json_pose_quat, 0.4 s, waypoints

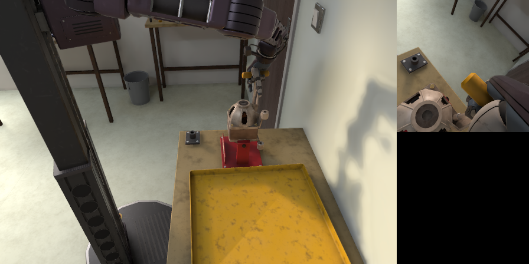R 512 -101 270, -17 -34 -92, 10 93 -36, 55, tips 11 -11 103, 18 35 55, 3 80 105, -7 30 52, -16 27 51. Base. Camera 53 -822 767, 26 74 -62, 93 -36 -4
{"arm": {"position": [0.512, -0.101, 0.270], "rotation": [0.077, -0.066, -0.978, 0.181], "gripper": 0.055, "thumb": [0.011, -0.011, 0.103], "index": [0.018, 0.035, 0.055], "middle": [0.003, 0.080, 0.105], "ring": [-0.007, 0.030, 0.052], "little": [-0.016, 0.027, 0.051]}, "base": [0.000, 0.000, 0.000]}

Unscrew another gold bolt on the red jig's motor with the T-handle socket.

{"arm": {"position": [0.535, -0.105, 0.270], "rotation": [-0.012, 0.390, -0.900, 0.194], "gripper": 0.057, "thumb": [0.011, -0.010, 0.103], "index": [0.018, 0.037, 0.052], "middle": [0.004, 0.080, 0.105], "ring": [-0.007, 0.033, 0.049], "little": [-0.015, 0.027, 0.050]}}
